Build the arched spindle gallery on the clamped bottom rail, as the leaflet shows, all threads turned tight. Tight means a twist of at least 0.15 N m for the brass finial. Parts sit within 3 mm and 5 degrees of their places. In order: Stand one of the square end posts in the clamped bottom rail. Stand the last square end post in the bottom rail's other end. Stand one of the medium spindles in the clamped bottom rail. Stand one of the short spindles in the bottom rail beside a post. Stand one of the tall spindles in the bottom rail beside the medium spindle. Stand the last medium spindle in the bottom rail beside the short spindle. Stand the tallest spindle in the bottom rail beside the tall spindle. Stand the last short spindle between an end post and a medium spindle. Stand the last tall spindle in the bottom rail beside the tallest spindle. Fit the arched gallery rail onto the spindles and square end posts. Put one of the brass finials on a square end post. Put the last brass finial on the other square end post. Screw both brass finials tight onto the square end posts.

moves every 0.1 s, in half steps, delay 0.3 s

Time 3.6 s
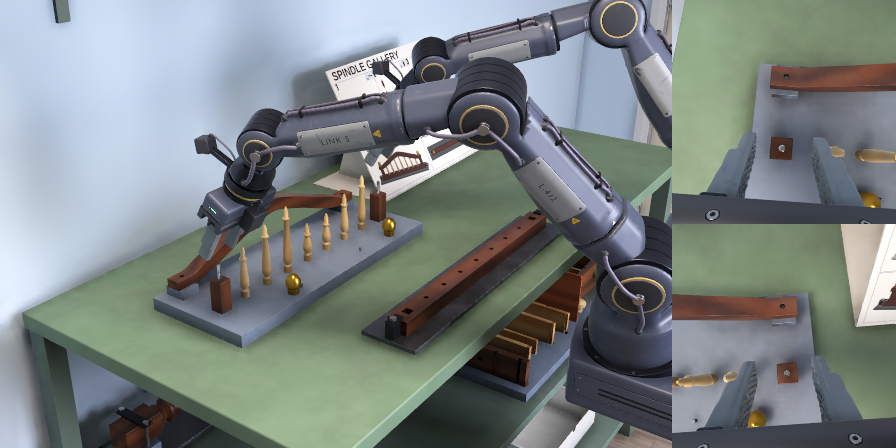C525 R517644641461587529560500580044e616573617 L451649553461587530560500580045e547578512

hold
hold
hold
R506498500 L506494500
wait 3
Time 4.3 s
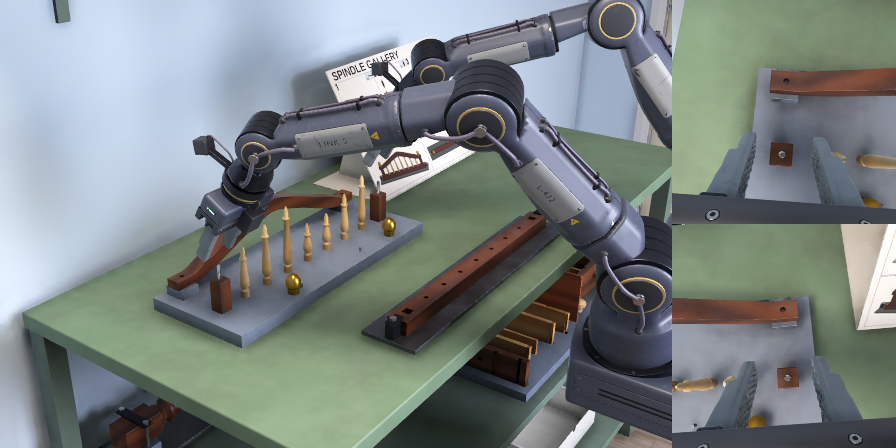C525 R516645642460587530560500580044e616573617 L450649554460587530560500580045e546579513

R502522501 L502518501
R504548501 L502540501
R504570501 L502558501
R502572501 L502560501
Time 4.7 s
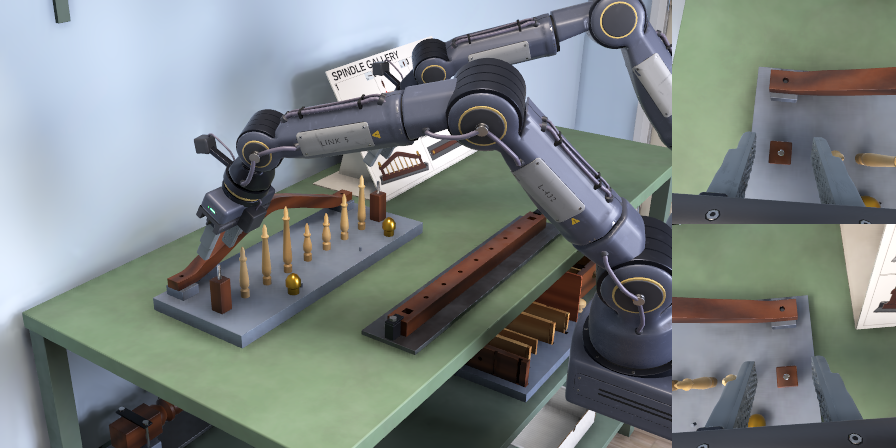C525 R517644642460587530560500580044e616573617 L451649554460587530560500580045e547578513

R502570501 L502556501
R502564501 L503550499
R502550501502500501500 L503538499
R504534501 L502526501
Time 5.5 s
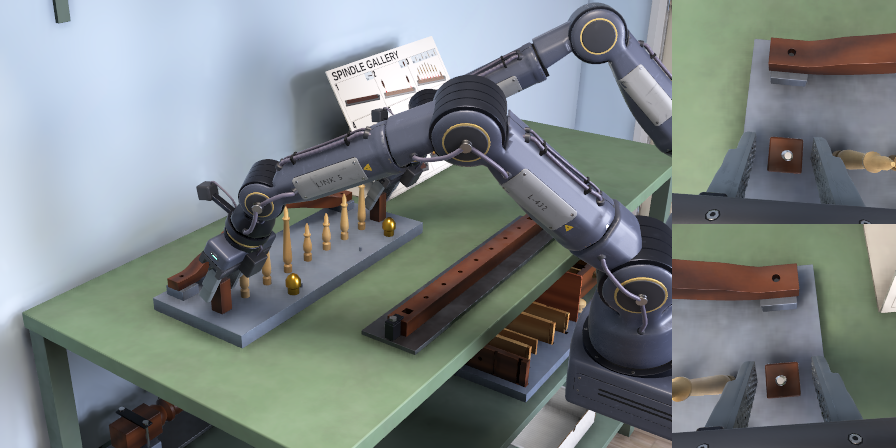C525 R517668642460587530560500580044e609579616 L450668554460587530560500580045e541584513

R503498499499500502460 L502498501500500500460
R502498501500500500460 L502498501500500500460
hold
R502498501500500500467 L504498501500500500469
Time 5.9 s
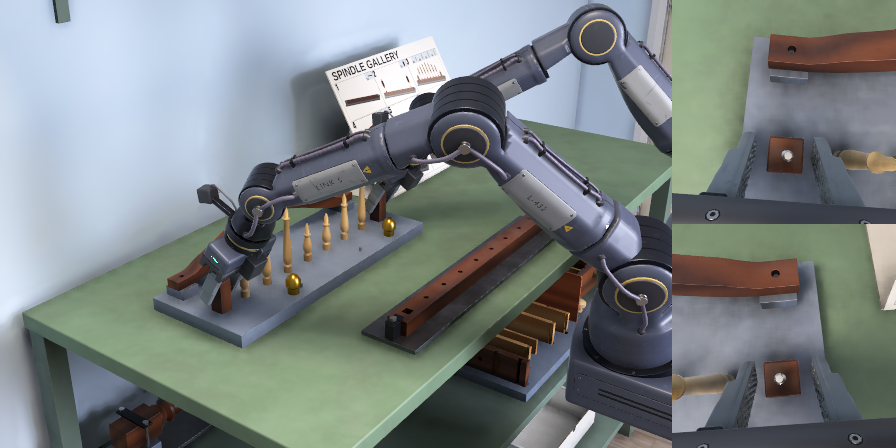C525 R517669642460586530560500580044e608579616 L450669554460587530560500580045e541584513

hold
R503494499 L504494499
R503476499 L503474499
R506454500 L504452499
R523444499 L522442499
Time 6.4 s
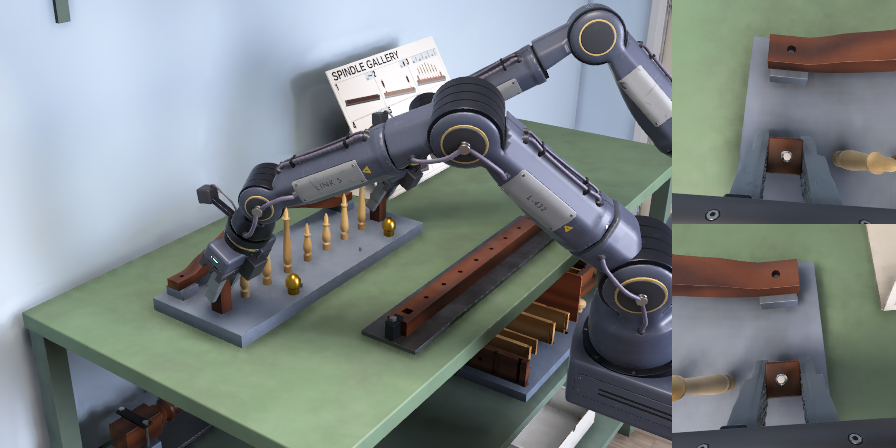C525 R517668642460586530560500580023e608579616 L450669554460587530560500580023e541584513

R544448496 L544446496
R570462494 L570462492
R587476492 L588476490
R605486489 L605484489
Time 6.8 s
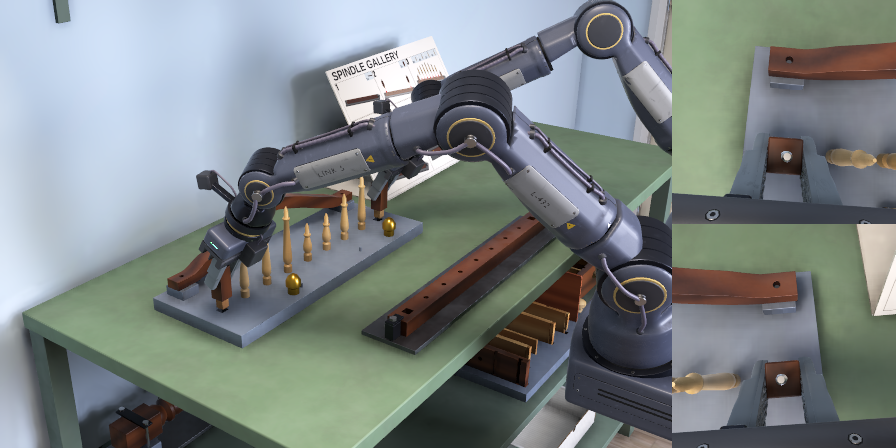C525 R518661642460586530560500580023e612576616 L452661554460587530560500580023e544581512

R611490489 L611488489500500500500
R611492489 L611492489
R611492489 L613492490
R614492488 L614492488
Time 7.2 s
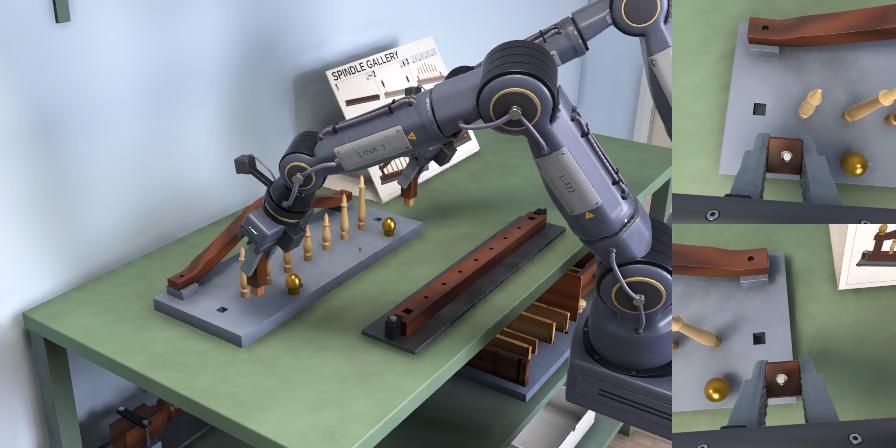C525 R534656640459586530560500580023e626566615 L468656552460587530560500580023e557571508

R616492489 L614492488
R616494489 L614492488
R611496489 L611492489
R605500489 L607498490
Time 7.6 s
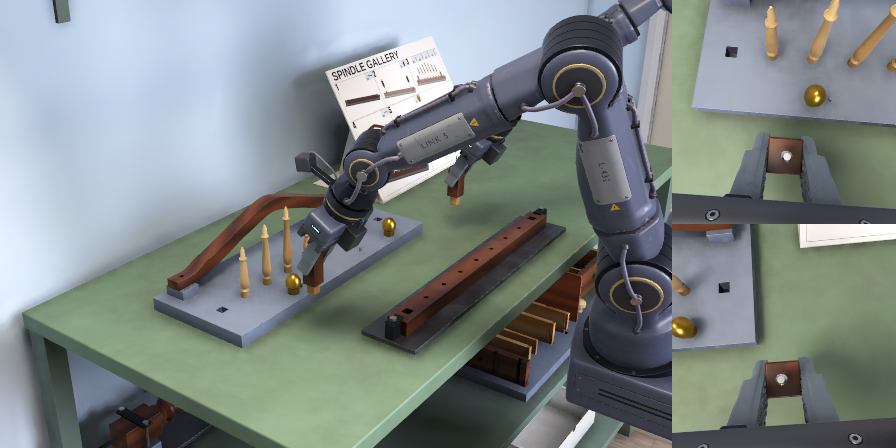C525 R557654637459586530560500580023e645559614 L490654550460586530560500580023e574563502

R598504491 L599506489
R578514493 L577514490
R551520494 L551520494
R522522497 L524522498
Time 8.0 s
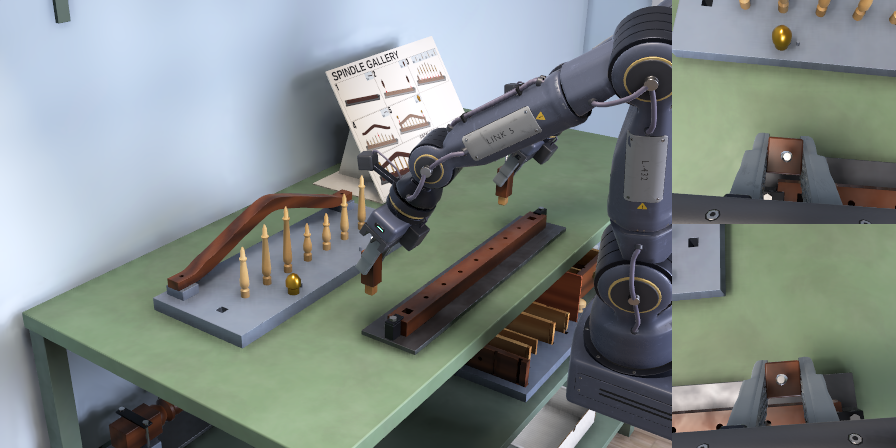C525 R579653635459586530560500580023e666557618 L513653547460586530560500580023e592560495

R509516499 L509516499
L502508501
R503502499
hold
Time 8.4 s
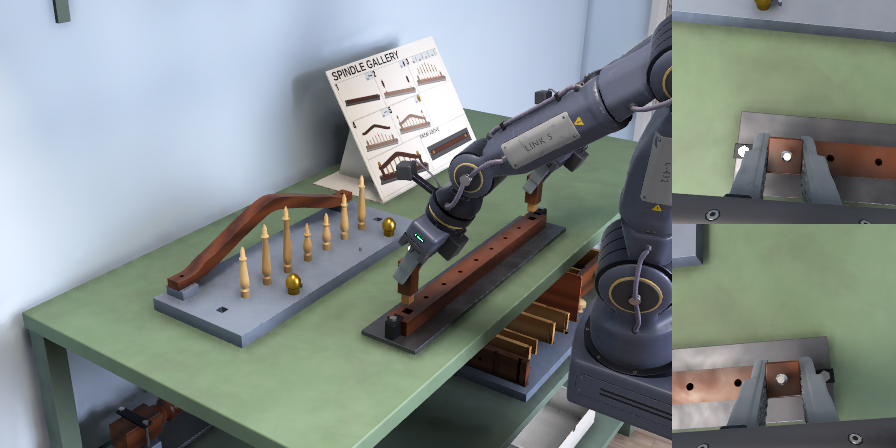C525 R591657634460586530560500580023e676558621 L524657546460586530560500580023e600560493

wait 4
R499500502 L501500498
hold
hold
hold
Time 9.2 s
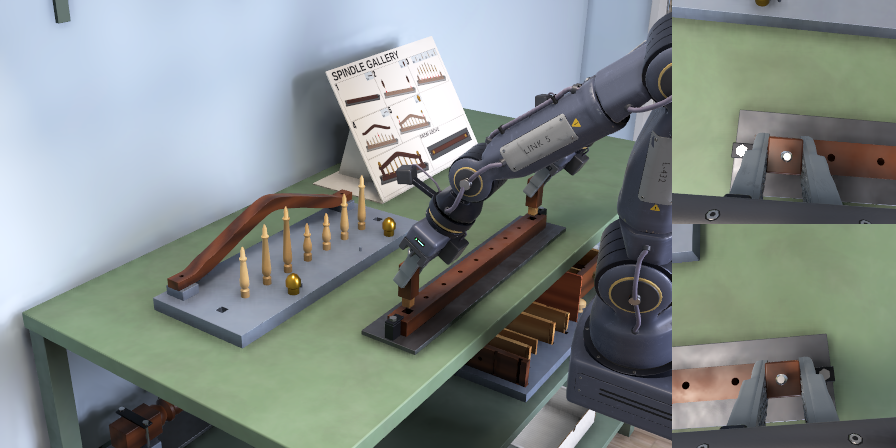C525 R591658634460586530560500580023e675558621 L525658546460587530560500580023e599560493

R501502496 L502504501
R501506496 L502508501
R501510496 L502510501
R503512499 L503510499
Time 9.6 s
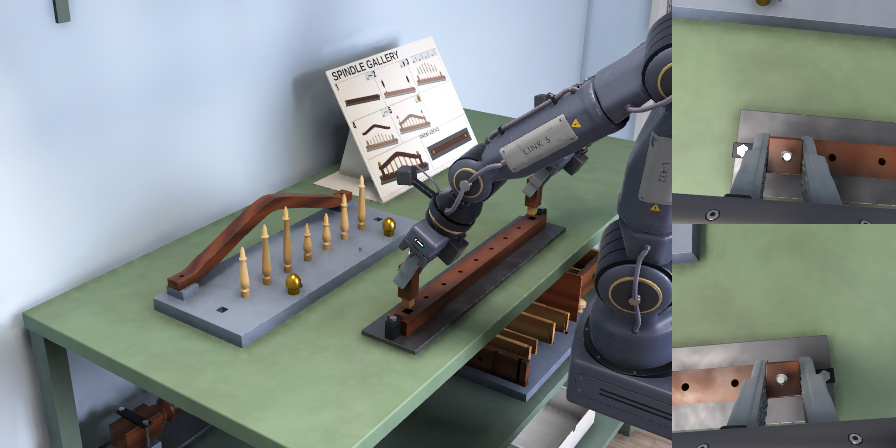C525 R591658634460586530560500580023e675558621 L524658546460587530560500580023e599560493

R503512499 L503512499
R502512501 L503514499
hold
R503504499
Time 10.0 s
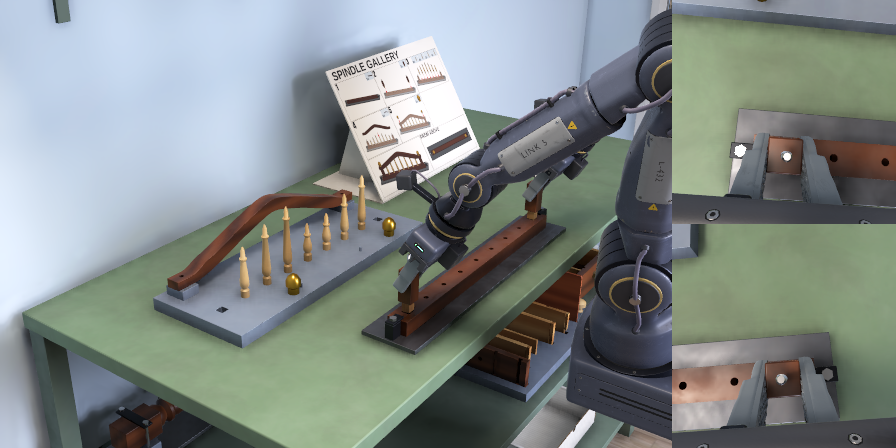C525 R591661633460586530560500580023e673558620 L525661546460587530560500580023e597560494

hold
hold
R503506499 L502508501
R503514499 L502514501
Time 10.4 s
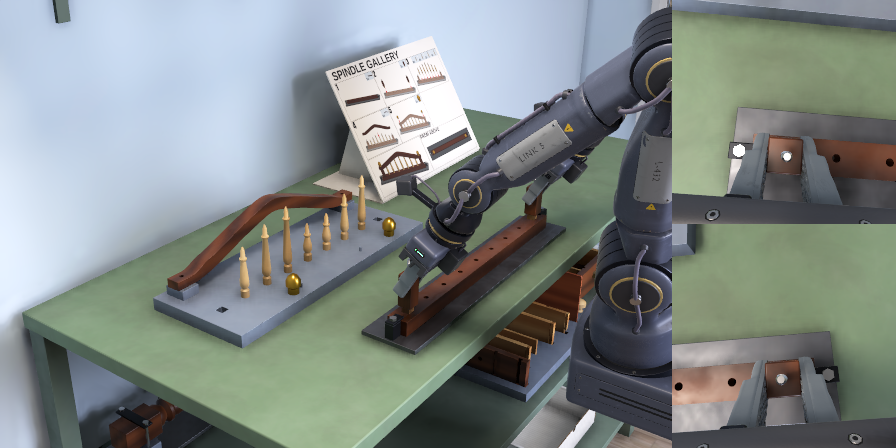C525 R591662634460586530560500580023e671557619 L525662546460586530560500580023e596560494

R503518499 L503516499
R501514498498500499519 L501512498500500500519
hold
hold
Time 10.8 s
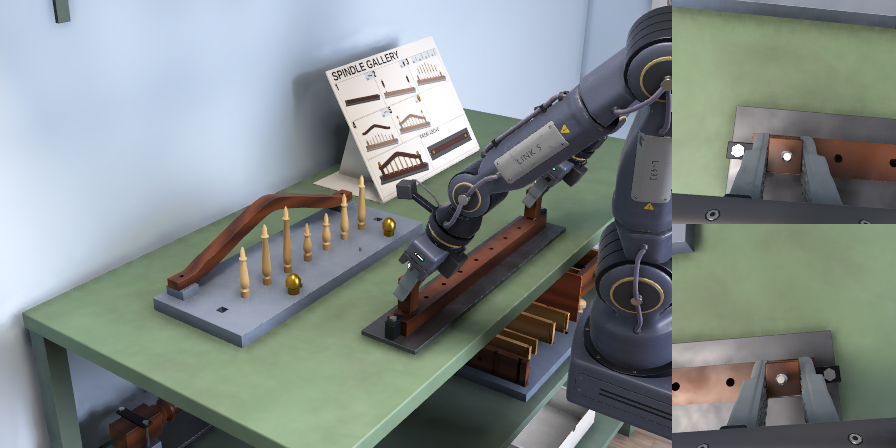C525 R591664634460586531560500580023e669557619 L524664546460587530560500580023e594560495

hold
hold
R502500501500500500500 L502498501
R502494501 L502494501
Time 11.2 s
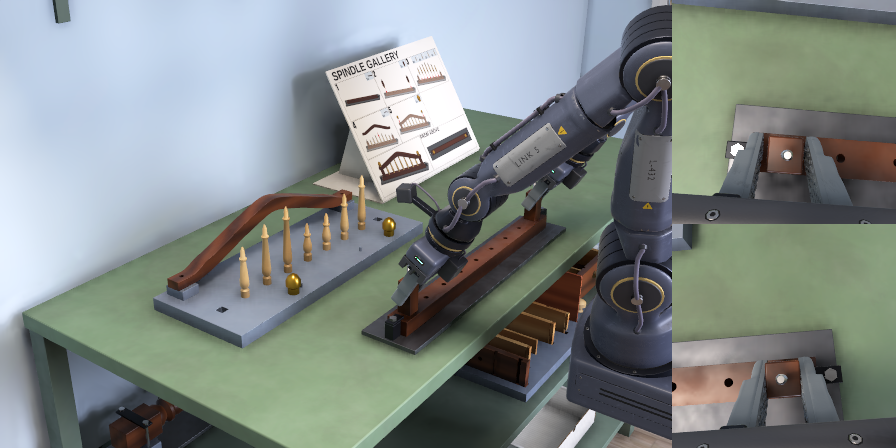C525 R591665633460586530560500580028e667557618 L524666546460587530560500580040e593560495

R501468503 L502480501
R498438499500500500494 L497460501500500500494
R485420495 L486446504
R463422490500498500500 L471446509
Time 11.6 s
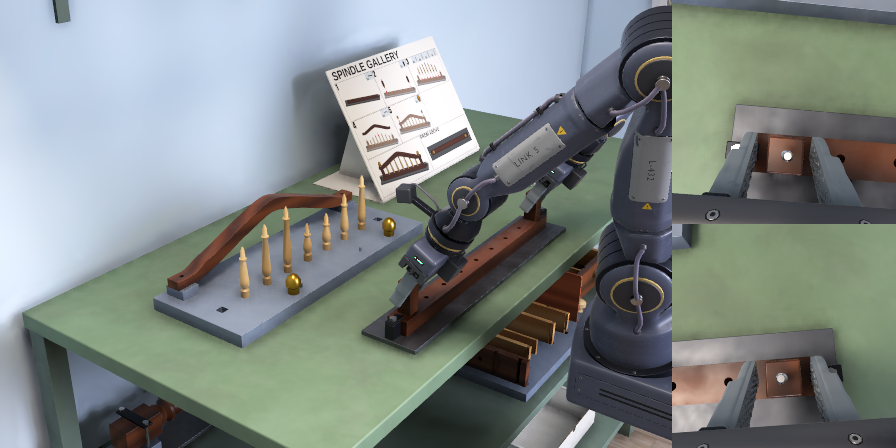C525 R591665633460587530560500580042e667557618 L524665546460587530560500580042e593560495

R431440481 L451458515
R407466475500496500500 L437470519
R391486472500496500500 L428482520
R389496473500496500500 L426488519
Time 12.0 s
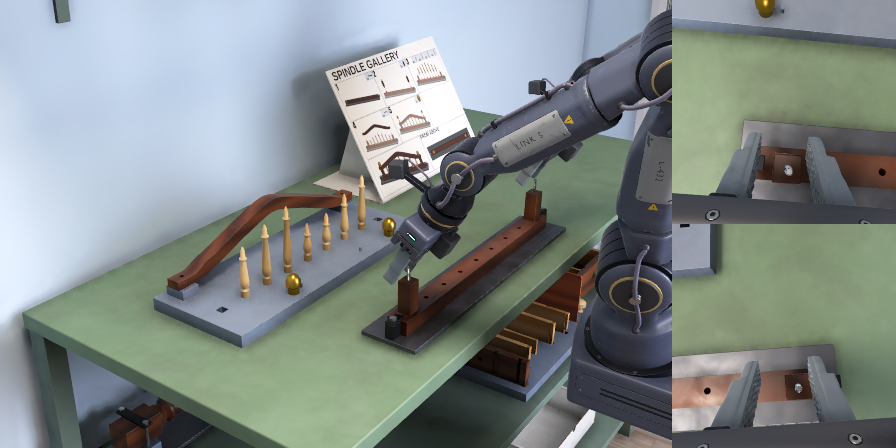C525 R586650632460587530560500580036e676558621 L520655547460587530560500580036e597560493

R389500473499496502500 L425492521
R391500472499496502500 L425494521
R391500472501496503500 L427494524
R391500472502496501500 L425494521
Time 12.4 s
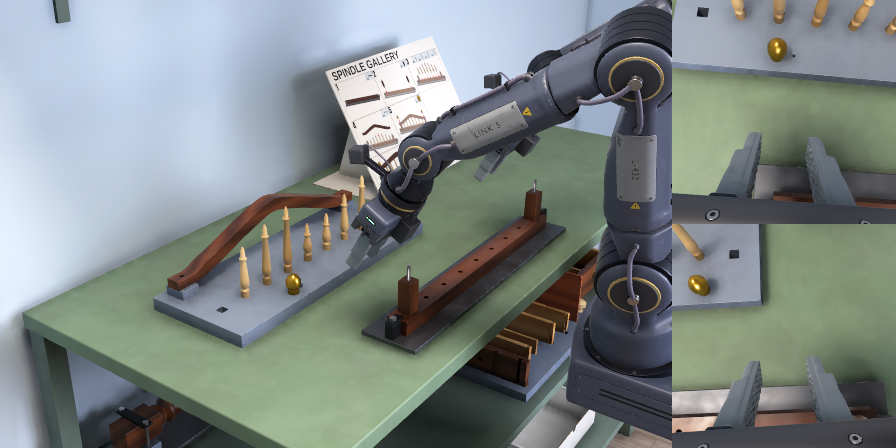C525 R564647627460587529558500582036e658557614 L505652551460587530560500580036e587560497

R393500472499496502500 L427494522
R393498472499496502500 L427494522
R393498474499496502500 L427492524
R391500472500494500500 L425492523
